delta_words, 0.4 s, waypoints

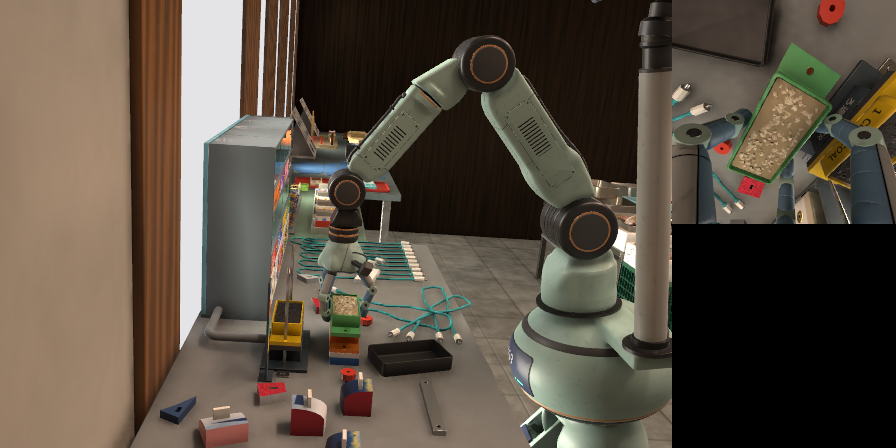R 38 495 1235, 1 100 -1, -100 1 -1, 69, tips 0 -49 147, 32 23 146, -32 23 146. Base. Camera 577, 2 25 97, 100 -7 0

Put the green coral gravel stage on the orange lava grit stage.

R down 1 open 25t500493500i515506500m485506500 B500500500
